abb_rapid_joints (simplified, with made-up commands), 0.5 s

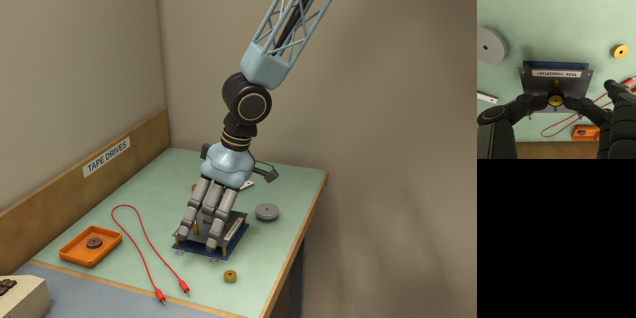R joints 19 37 23 118 -40 17 -53, 699 0 63, 24 4 -97, 3 100 5, 26, tips 0 -27 158, 30 95 176, 0 22 161, -30 103 173. Torso joints 549. Camera 361 792 610, 31 -85 -43, -94 -33 -2
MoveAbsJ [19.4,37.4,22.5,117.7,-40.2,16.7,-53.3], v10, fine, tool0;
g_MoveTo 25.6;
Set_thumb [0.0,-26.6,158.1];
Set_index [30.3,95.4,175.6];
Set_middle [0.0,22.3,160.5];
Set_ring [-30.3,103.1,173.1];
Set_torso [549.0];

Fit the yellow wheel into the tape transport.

MoveAbsJ [18.7,37.9,21.6,117.8,-40.6,15.8,-52.7], v20, fine, tool0;
g_MoveTo 10.9;
Set_thumb [0.0,-19.8,154.8];
Set_index [30.3,95.8,175.1];
Set_middle [0.0,10.5,155.2];
Set_ring [-30.3,103.8,172.6];
